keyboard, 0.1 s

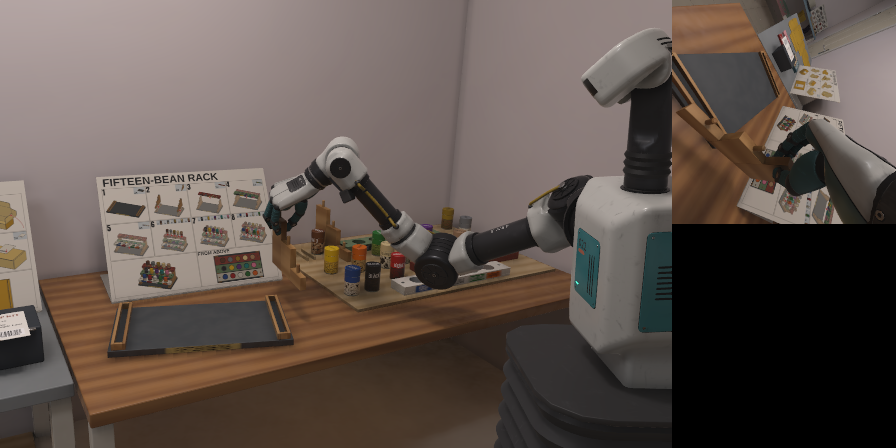R -106 428 1413, -21 88 43, -91 -1 -42, 9, tips 15 33 124, 23 57 126, 6 57 125, -10 43 56, -22 42 51. Base. Camera 612, 1 28 96, 100 -4 0

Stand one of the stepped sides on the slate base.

> a2 f5 s22 e2 j1 x9
